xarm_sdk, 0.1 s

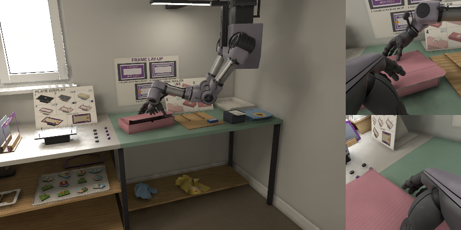R 632 -177 78, 21 72 -66, 85 -47 -24, 96, tips 16 -8 123, 26 104 125, 5 104 125, -16 105 122, -39 99 105. L 505 33 137, -39 -33 -86, -53 85 -8, 90, tips 15 6 124, 25 -100 125, 5 -99 125, -16 -100 122, -38 -96 106. Base. Camera 419 1666 610, 1 -96 -29, -100 0 -2
right.set_servo_cartesian([632.1, -176.6, 78.4, -159.8, -45.7, 46.3])
right.set_gripper_position(850)
right.move_thumb(15.6, -7.5, 123.0)
right.move_index(25.8, 104.3, 124.6)
right.move_middle(5.0, 104.3, 125.0)
right.move_ring(-16.0, 104.7, 122.1)
right.move_little(-39.1, 99.2, 104.7)
left.set_servo_cartesian([504.8, 32.7, 136.8, -174.5, -30.1, -150.8])
left.set_gripper_position(797)
left.move_thumb(14.8, 5.7, 124.3)
left.move_index(25.3, -99.6, 125.4)
left.move_middle(5.0, -99.1, 125.4)
left.move_ring(-15.5, -99.7, 121.6)
left.move_little(-38.4, -95.8, 106.4)
base.move(0.0, 0.0, 0.0)

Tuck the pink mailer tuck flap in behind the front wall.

right.set_servo_cartesian([631.3, -173.9, 75.3, -160.8, -45.4, 46.5])
right.set_gripper_position(837)
right.move_thumb(15.0, -5.2, 124.1)
right.move_index(25.9, 103.8, 124.5)
right.move_middle(5.0, 104.7, 124.7)
right.move_ring(-16.0, 103.9, 122.0)
right.move_little(-39.6, 99.9, 104.3)
left.set_servo_cartesian([503.1, 34.3, 116.8, -174.4, -30.0, -151.0])
left.set_gripper_position(796)
left.move_thumb(14.9, 5.4, 124.3)
left.move_index(25.3, -98.8, 125.4)
left.move_middle(5.0, -99.6, 125.2)
left.move_ring(-15.2, -99.8, 121.5)
left.move_little(-38.4, -96.8, 105.9)
base.move(0.1, 0.1, 0.0)
